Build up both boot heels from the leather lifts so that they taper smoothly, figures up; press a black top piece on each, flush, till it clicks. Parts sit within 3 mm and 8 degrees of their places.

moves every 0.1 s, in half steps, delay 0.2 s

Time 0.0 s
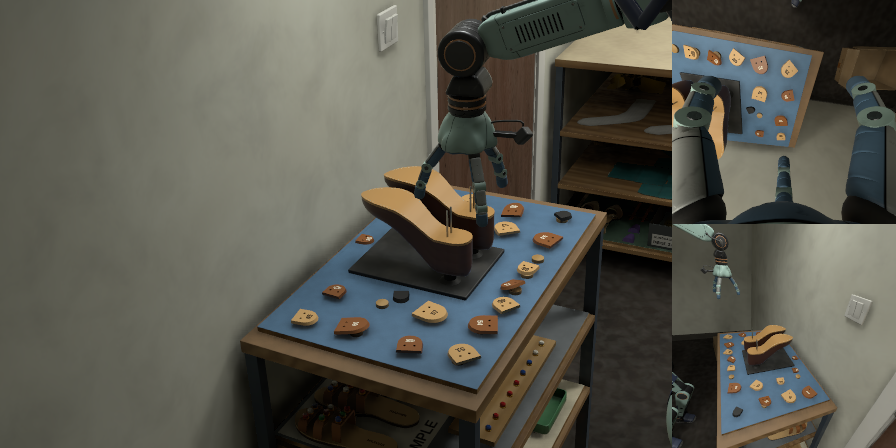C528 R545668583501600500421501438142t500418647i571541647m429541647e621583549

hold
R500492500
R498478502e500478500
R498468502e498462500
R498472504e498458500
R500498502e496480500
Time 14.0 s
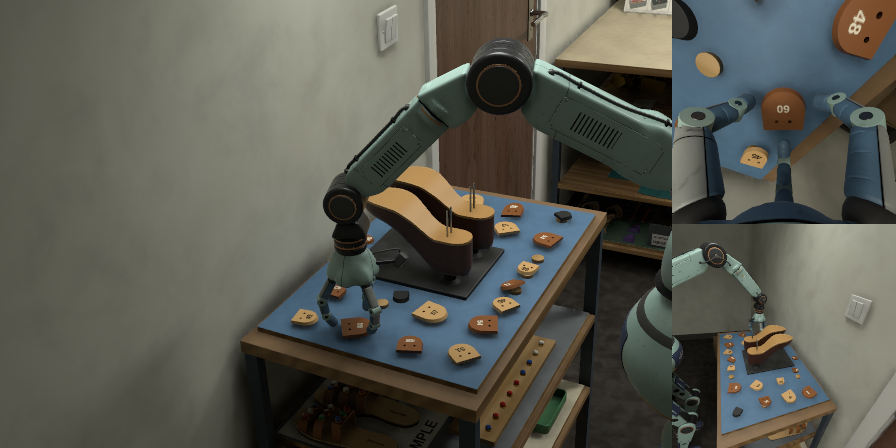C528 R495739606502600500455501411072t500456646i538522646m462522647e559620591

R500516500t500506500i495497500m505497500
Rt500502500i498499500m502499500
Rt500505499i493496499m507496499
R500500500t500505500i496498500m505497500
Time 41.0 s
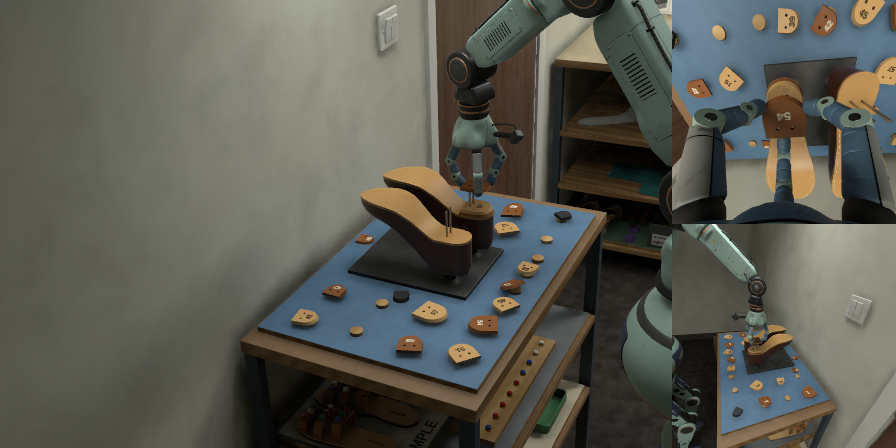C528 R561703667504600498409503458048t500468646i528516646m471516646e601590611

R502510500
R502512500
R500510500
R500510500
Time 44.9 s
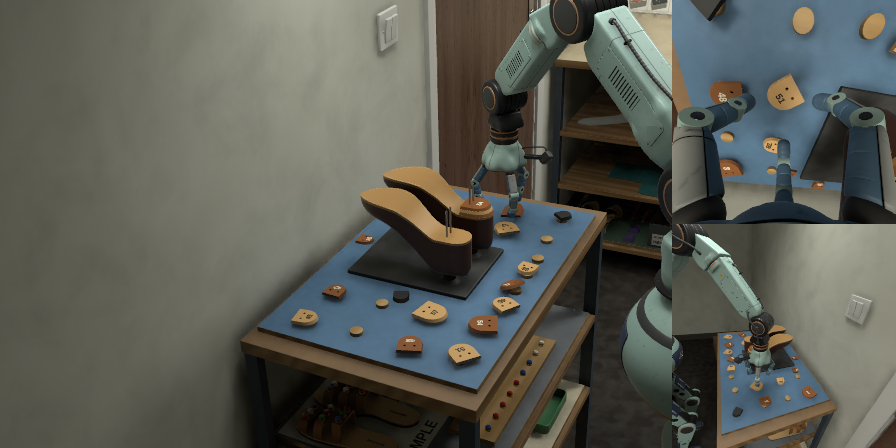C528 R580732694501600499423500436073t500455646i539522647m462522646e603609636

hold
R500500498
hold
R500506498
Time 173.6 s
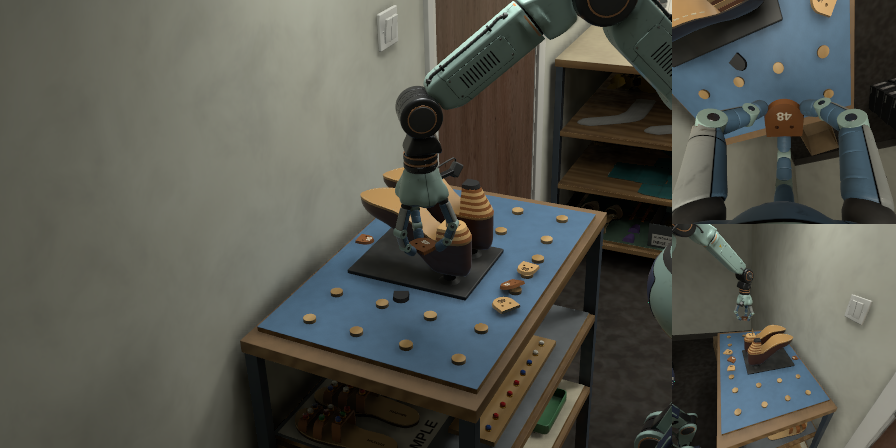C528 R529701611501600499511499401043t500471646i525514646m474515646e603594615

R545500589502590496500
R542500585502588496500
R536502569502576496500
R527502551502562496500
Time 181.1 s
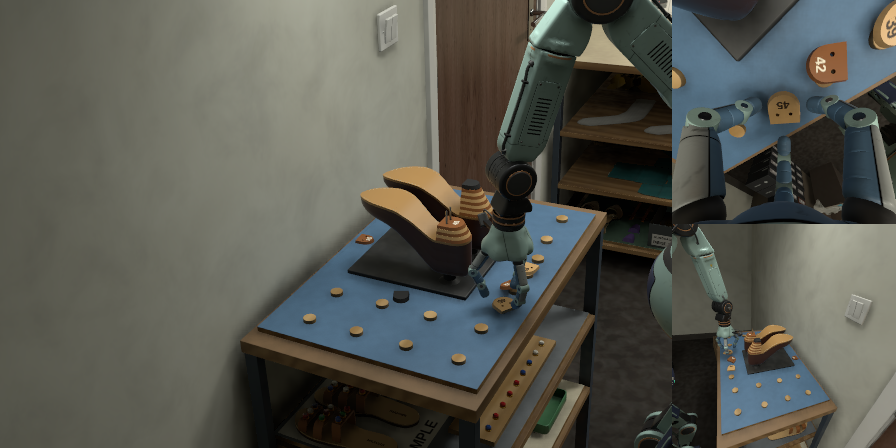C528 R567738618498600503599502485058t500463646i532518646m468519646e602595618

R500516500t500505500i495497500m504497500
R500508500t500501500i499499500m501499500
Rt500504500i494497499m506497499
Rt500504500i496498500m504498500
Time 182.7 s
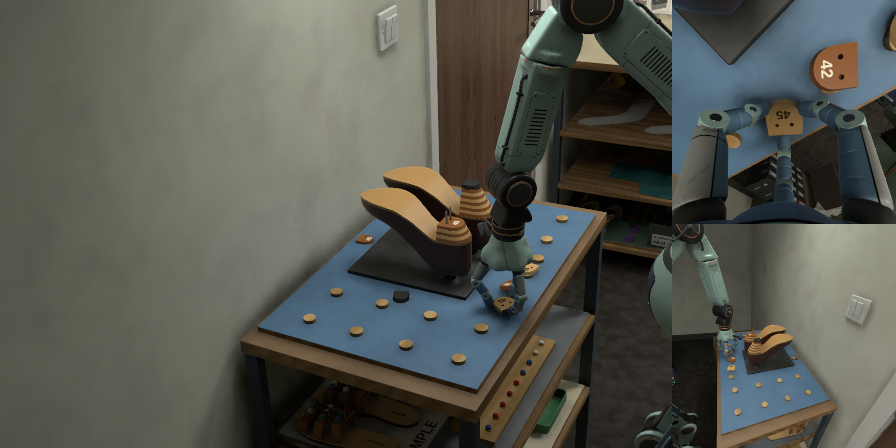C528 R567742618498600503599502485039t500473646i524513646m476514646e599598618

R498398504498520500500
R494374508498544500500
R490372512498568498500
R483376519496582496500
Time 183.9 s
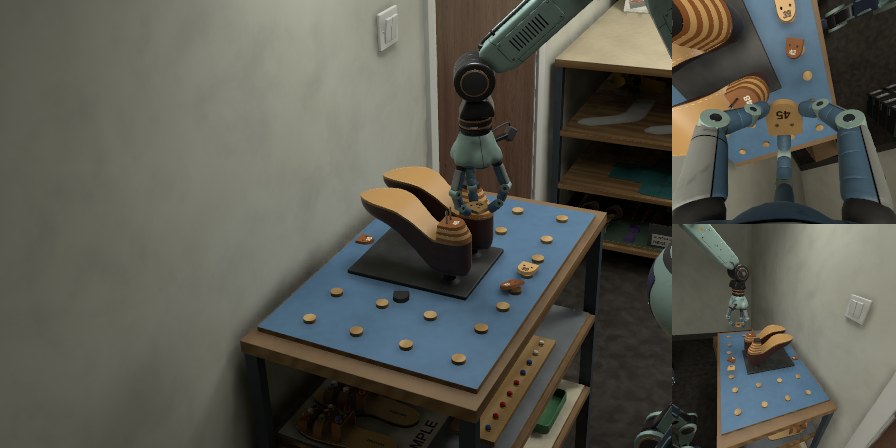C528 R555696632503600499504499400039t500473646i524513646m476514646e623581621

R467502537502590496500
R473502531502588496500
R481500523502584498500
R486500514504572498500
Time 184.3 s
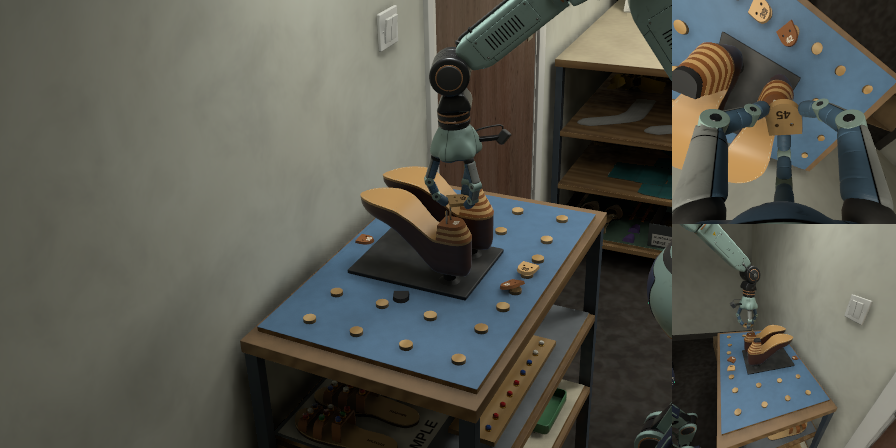C528 R547696640506600498441502419039t500473646i524513646m476514646e616585625

R492504508504556498500
R496516504502532498500
R498526502500514498500
R500520500
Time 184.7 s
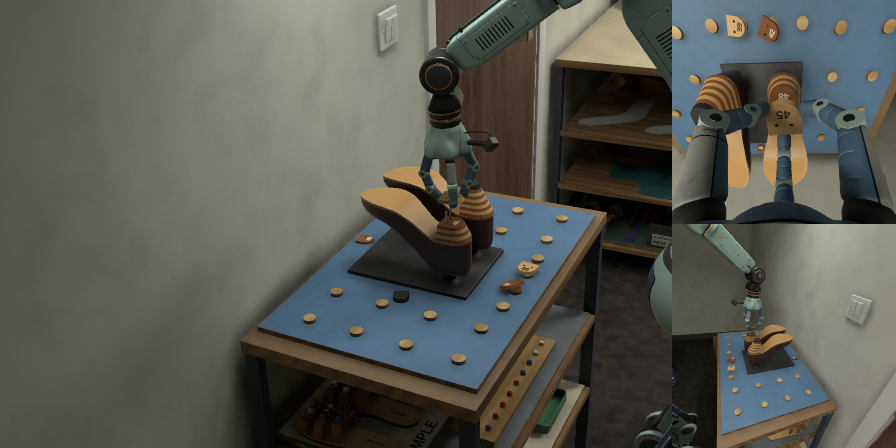C528 R545697642507600498410505456039t500473646i524513646m476514646e613588627

R500510500m512491495
hold
hold
hold
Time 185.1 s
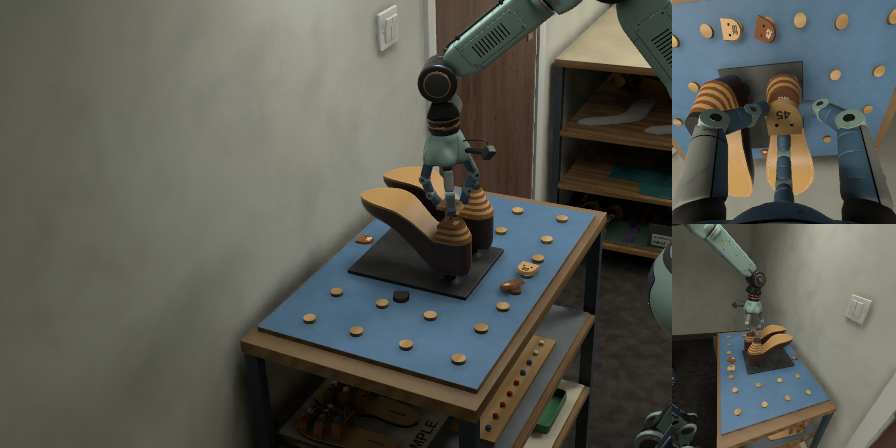C528 R545700642507600497409506459039t500473646i523513646m476514646e611589627

R500500500500498502500
R500504500500496502500
R502506500
R502508500
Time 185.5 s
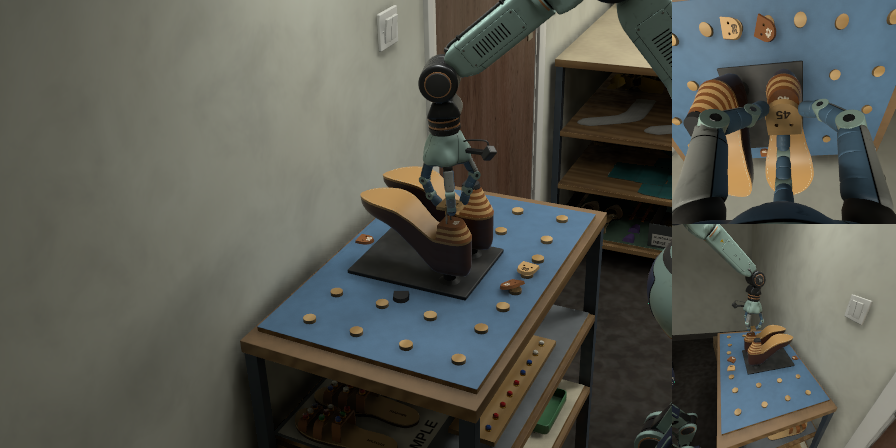C528 R545701643506600497409505458039t500473646i523513646m476513646e611589627

R500508500
R500506500m513493495
R500504500
R500504500
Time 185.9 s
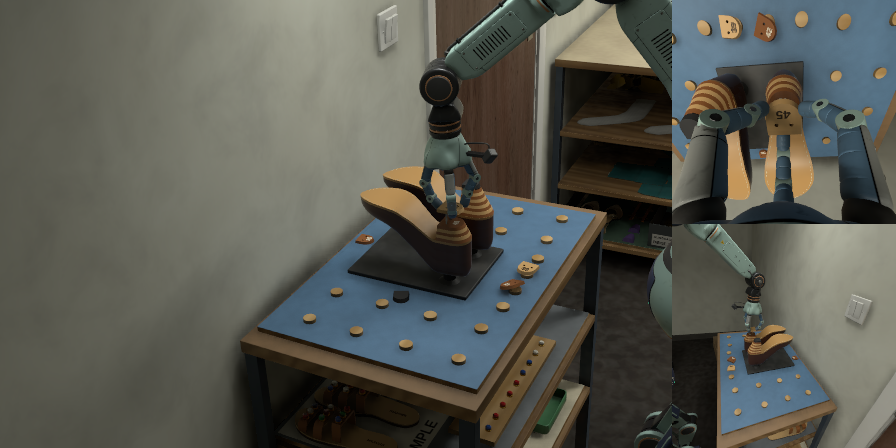C528 R545702643507600497410505457039t500473646i523513646m476513646e610590628

R500504500
hold
R500504500
R500508500
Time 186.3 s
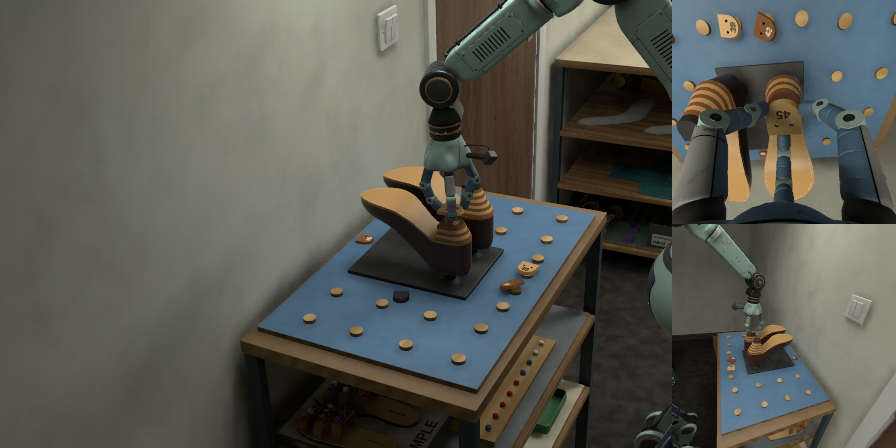C528 R545703643506600497410505457039t500473646i523513646m476514646e610590628

R500510500
R500510500
R500512500
R500512500
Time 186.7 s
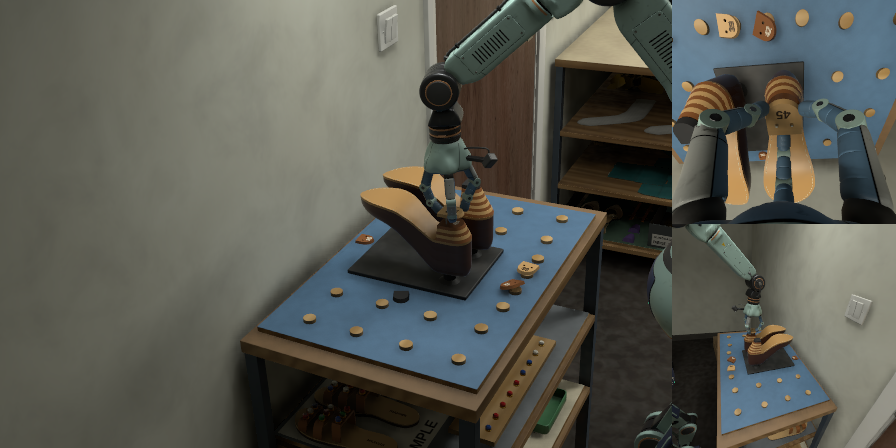C528 R545705643507600497410505457039t500473646i523513646m476514646e609590628

R500510500
R500510500
R500510500
R500510500
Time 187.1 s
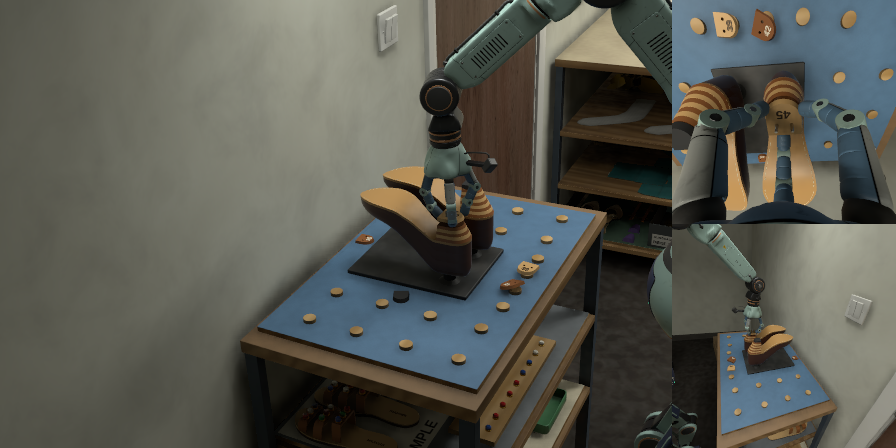C528 R545707642507600497410505457039t500473646i523513646m476514646e608591628

R500508500
hold
hold
hold
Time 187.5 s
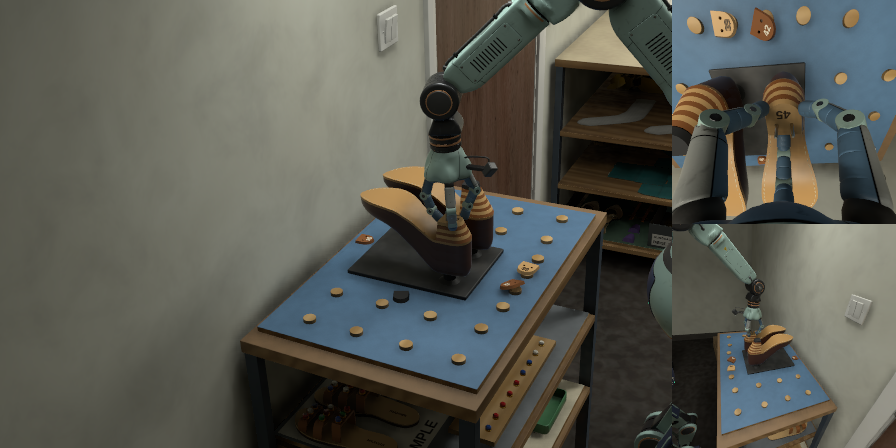C528 R545709642507600497410505457039t500473646i523513646m476514646e607592628

Rt500505498i494496498m507496498
Rt500501500i499500500m501500500
Rt500498500i502501500m498501500
Rt500497500i503502500m497502500
hold
Rt500498500
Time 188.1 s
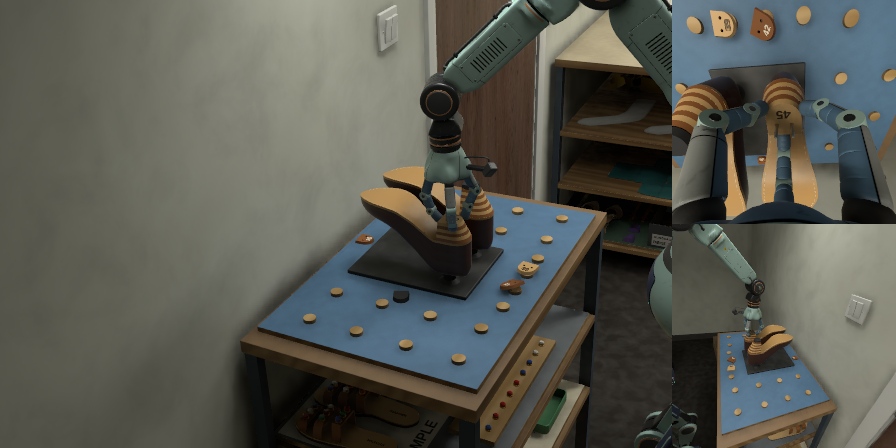C528 R545709642506600497410505457042t500471646i525514646m474515646e607592628

Ri501501500
Rt500499500i501501500
R500490500t500499500i501501500m499501500
R500474500
R502456498502510500500t500498500i502501500m498501500
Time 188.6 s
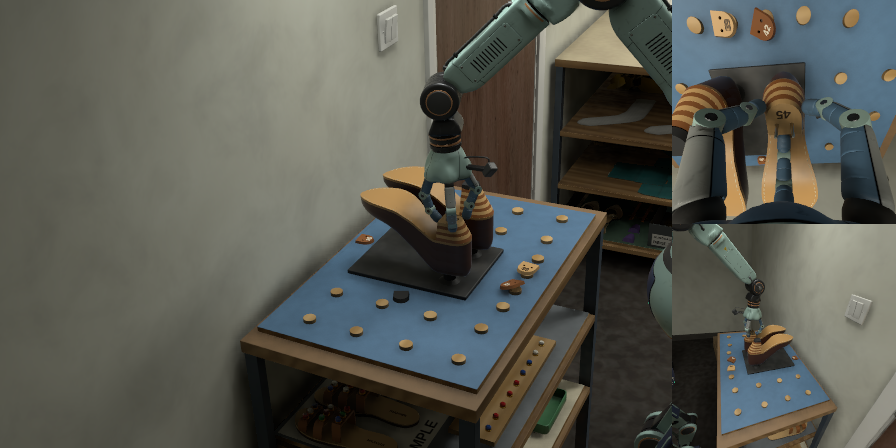C528 R545709642507600497410505457048t500468646i527516646m472516646e607592628

R508442498502526500500
R516450496502548500500
R526474491504570500500
R538494487506582500500
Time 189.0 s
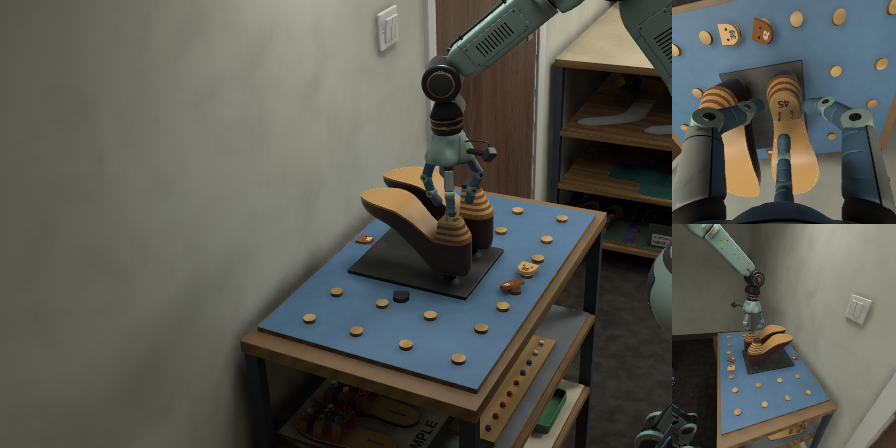C528 R546699642506600498405505470052t500466646i529517646m471517646e612588627

R550500483504588500500
R557500478504592502500
R561500478504592502500
R561516478504592502500
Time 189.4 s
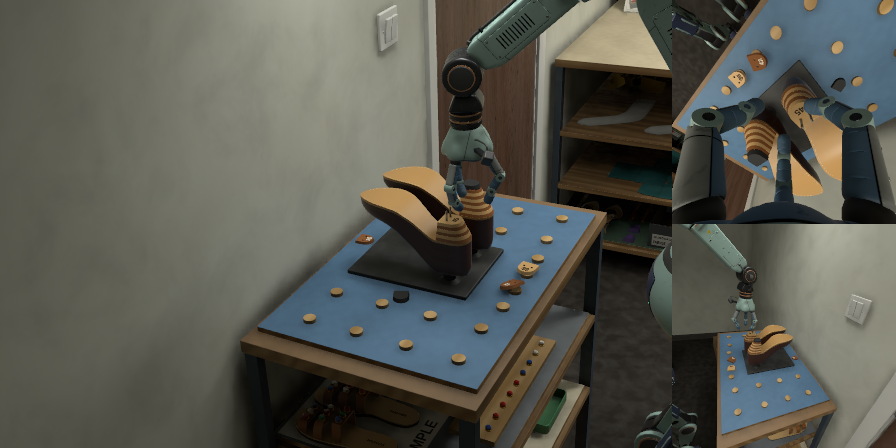C528 R555697639504600498405504531052t500466646i529517646m470517646e620583625

R559542478502594502500
R553576480502592502500
R544606485500588502500
R530622491500578502500
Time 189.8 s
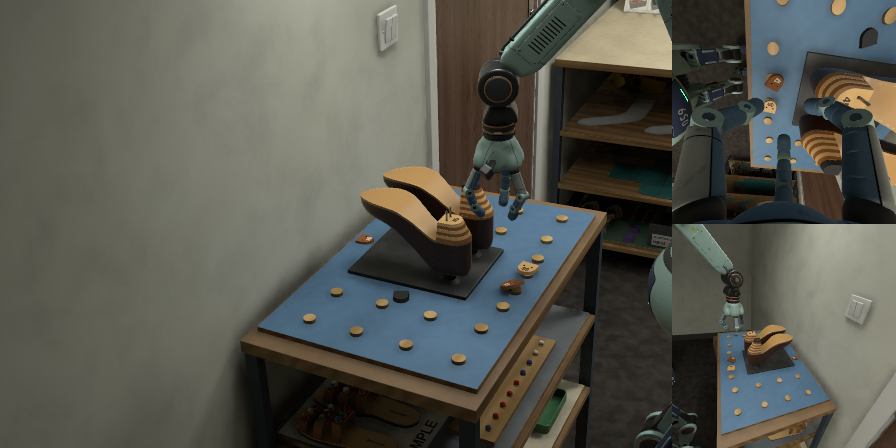C528 R568703635501600500447501585052t500466646i529517646m470517646e628579623

R520628495500562500500
R510608496500540500500
R504570498500518502500
R502534500
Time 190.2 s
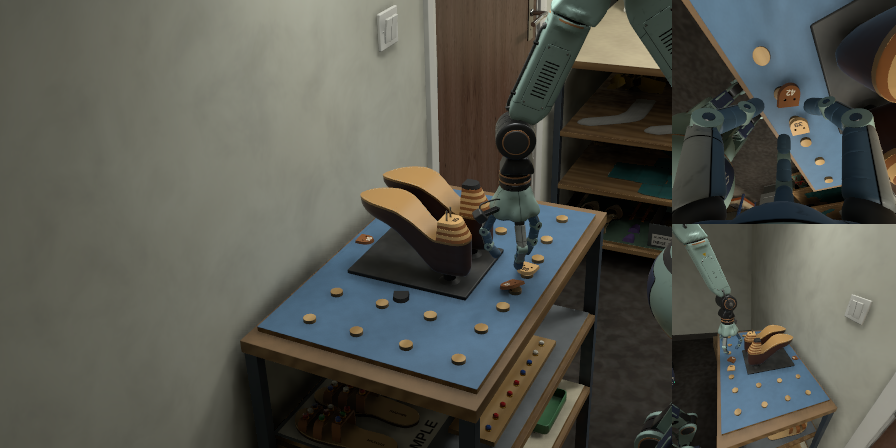C528 R574729633501600500496500600052t500466646i529517646m470517646e614587626

hold
R500502500
hold
hold
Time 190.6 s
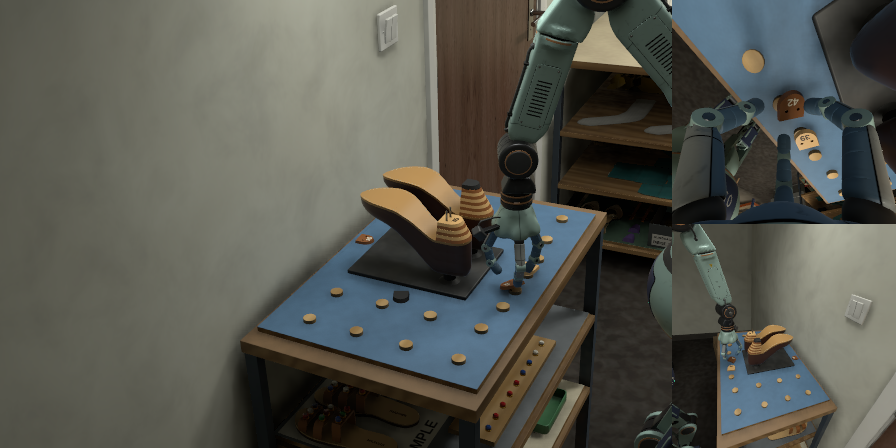C528 R574736633500600500500500600052t500466646i529517646m470517646e606592627

R498500514496488484500t500504500i496498500m504498500
R497500528489476470500
R495508536483472466500t500504500i496498500m504498500
R497516534483474468500t500504500i496498500m504498500
R501520520489484480500t500502500i499499500m501499500
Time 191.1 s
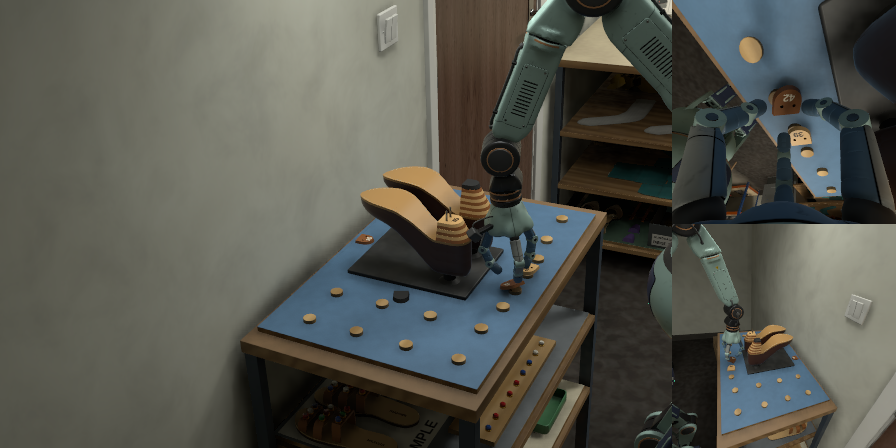C528 R574736636514599495490506599045t500469646i526516646m473515646e604595630

R500518506t500503499i496497499m505497499
R500516500500498498500t500502500i498499500m502499500
R500512500t500503499i496497498m504497498
R504508496t500501501i500500501m500500501
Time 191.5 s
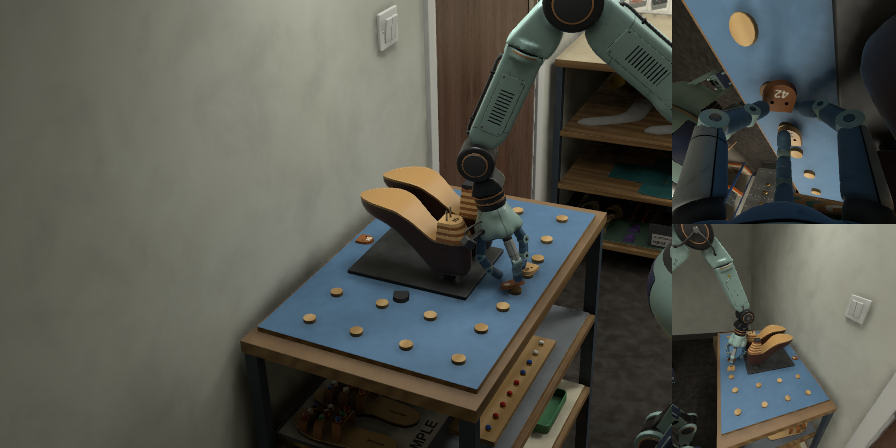C528 R574740640527596491481515597037t500473646i523513646m477513646e597602634

R508502490t500502499i496498499m504498499
R510500486t500499501i502501501m499501501
R508498484502502504500t500493501i507504501m493504501
R502492484508512514500t500489501i510506501m490506501
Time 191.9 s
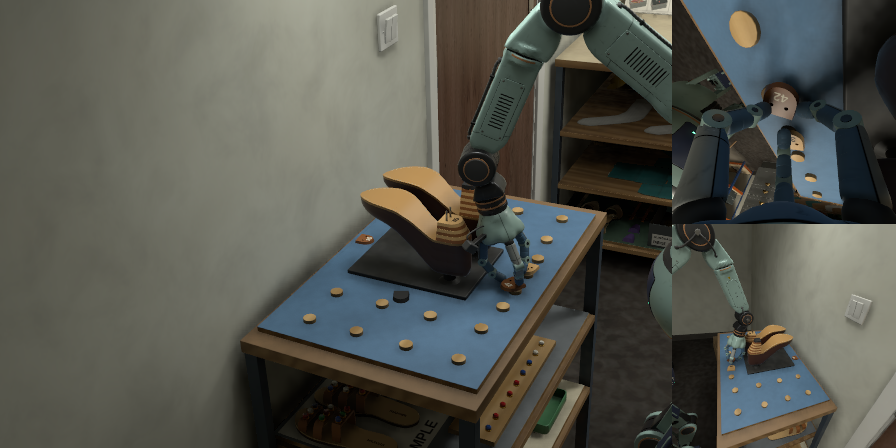C528 R575741638527596491481515597032t500475646i520512646m480512646e596603634

R495484482515524526500m492505500
R493486480515530534500
R495492482513528534500
R496498488509516520500
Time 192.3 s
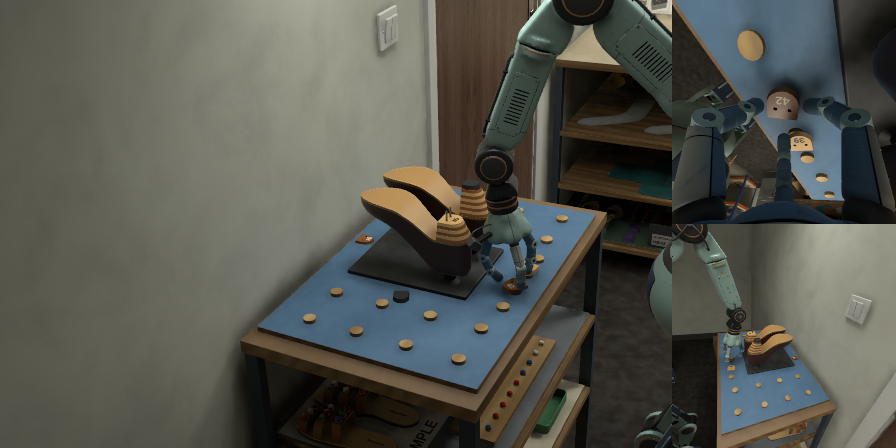C528 R575739635513599496491505599053t500465647i530517647m471517647e600599631

hold
R498500500500500502500
hold
R502500500
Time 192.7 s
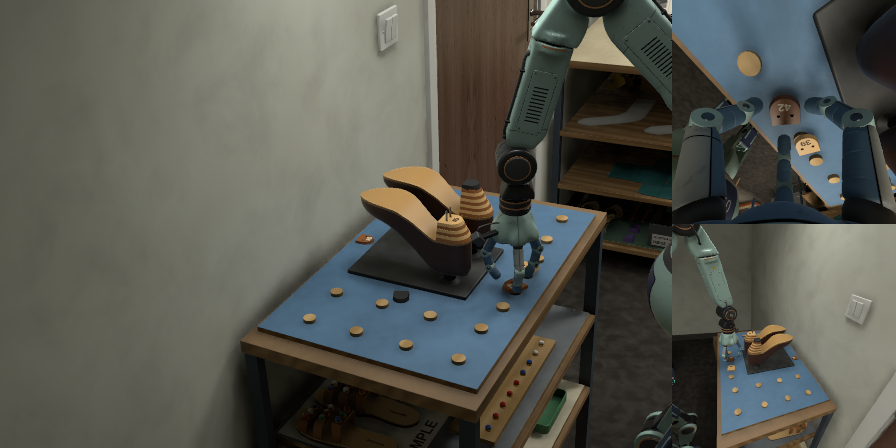C528 R574739633501600500501500600055t500464647i530518647m470518646e604595628

R502502500
R500514502500490500500
R498524502500482500500
R498522502500486500500
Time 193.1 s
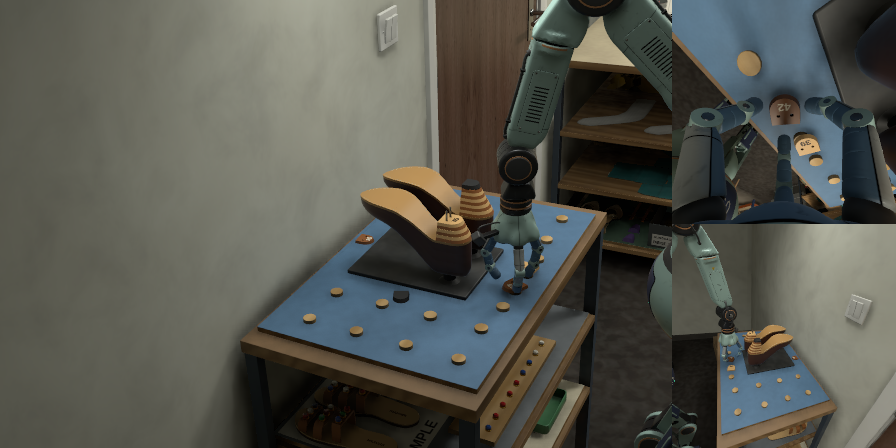C528 R574739633500600500500500600055t500464647i530518647m470518646e604594628

R500514500t500506500i495497500m505497500
R502508500t500502499i498498499m502499499
Rt500506498i493496498m507496498
R500500500t500505500i496498500m503498500
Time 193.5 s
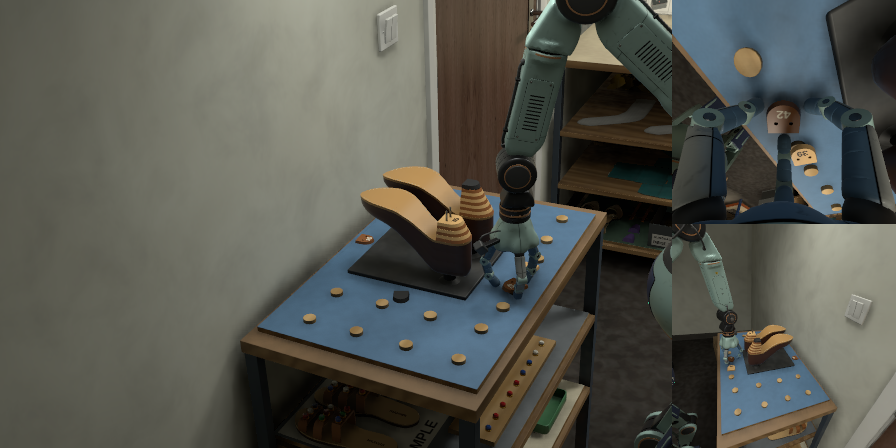C528 R574743633500600500492500600049t500467647i528516647m472517646e601598629

Rt500503501
Rt500503501i498499501m502499501
Rt500499500i497498500
Rt500501500i499499500m500499500
Rt500505498i494496498m505497498
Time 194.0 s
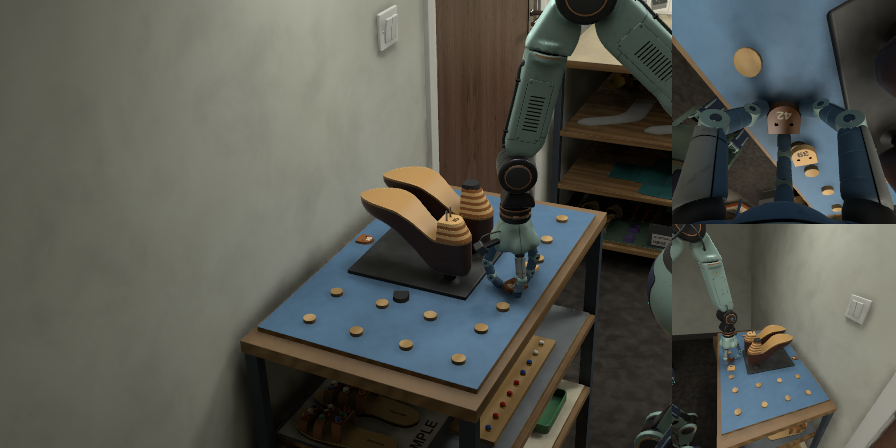C528 R574743633500600500492500600040t500472647i524514647m476514646e600598629

Rt500510497i489494495m510494496
Rt500511496i486492494m513493495
hold
R500498500t500507498i492495497m508496497
R500486500
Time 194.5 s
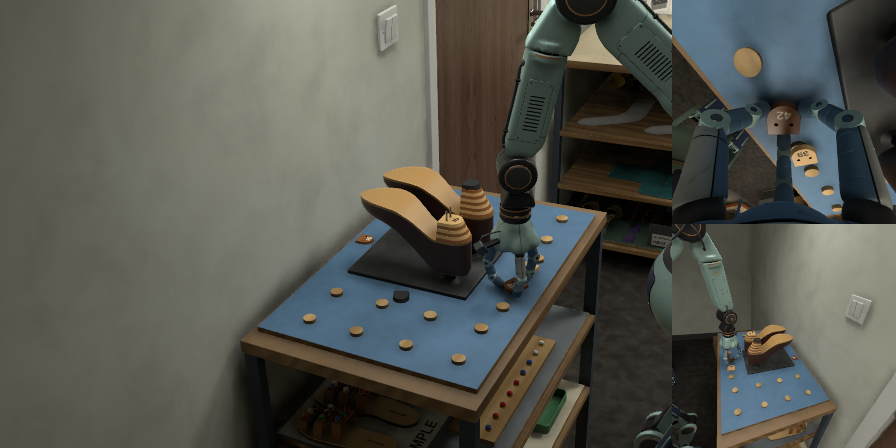C528 R574743633500600500492500600037t500474646i522513646m477513646e600598629

R500466500500498500500
R498426500500490500500
R494392502500476498500
R486374504500452498500
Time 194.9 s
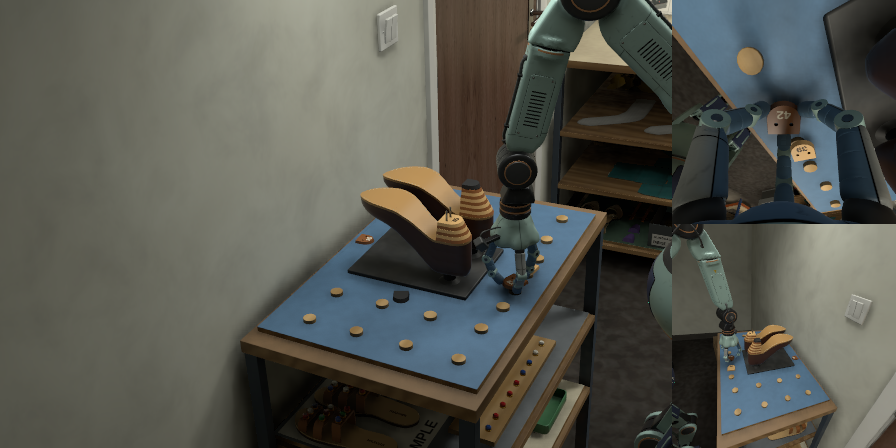C528 R574738633500600500490500600037t500473646i523513646m477513646e607592627

R474368509500428498500t500508497i489494495m510495496
R460376513498416498500t500510497i488493495m511494496
R448388515498410498500t500510496i487493494m512494495
R443422520498408498500
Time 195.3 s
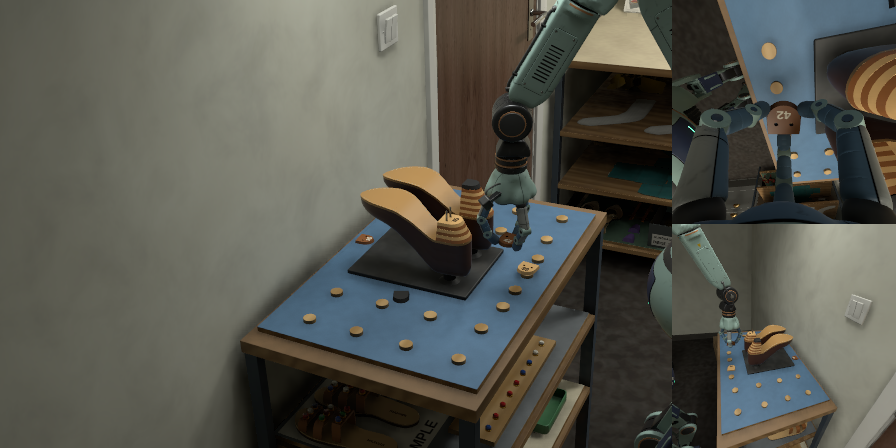C528 R571714634500600500459500591037t500473646i522513646m477513646e622582624

R439460520498410498500
R435484522498408498500
R439496522498408498500
R447502520498408500500
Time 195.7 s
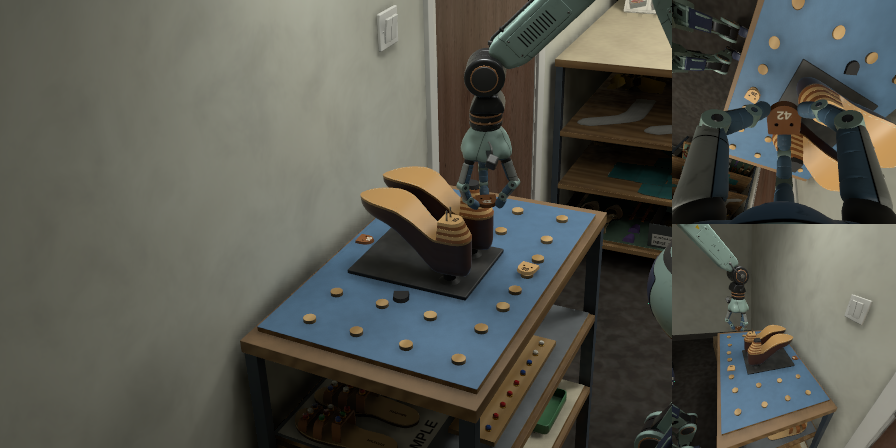C528 R559697638502600499411502545036t500474646i522513646m477514646e625581624

R456502515498412502500
R468502511498422502500
R480504507498438500500
R490516502500462500500
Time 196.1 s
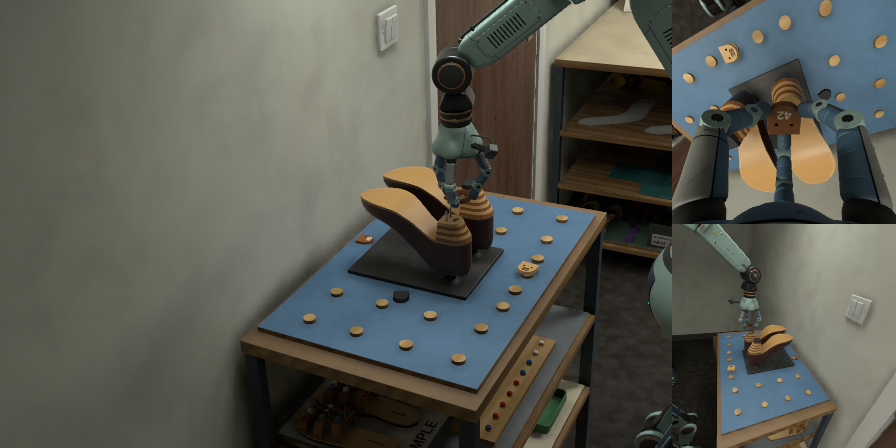C528 R547696642503600498402503480036t500474646i522513646m477514646e616586626

R496524500
R500520500500496502500t500508497i490494496m510495496
R500508500t500506498i492495497m508496497
R500502500
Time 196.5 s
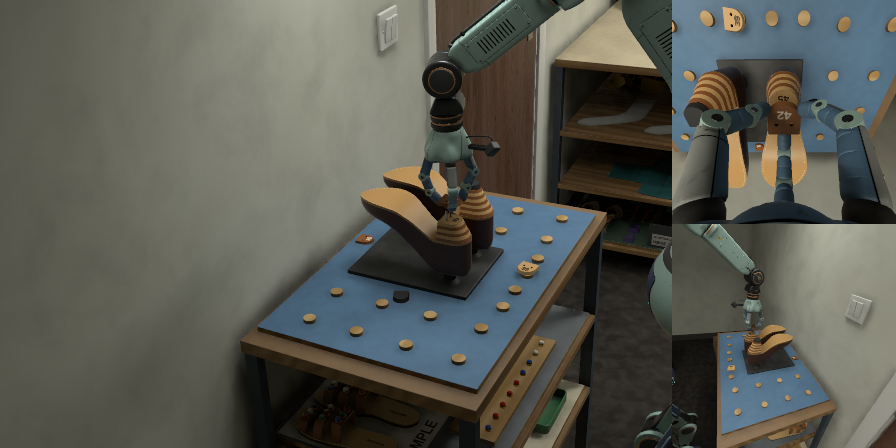C528 R545699643504600498413503451036t500474646i522513646m477514646e612588627

hold
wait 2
R500502502
R502506502500502498500
R502508500
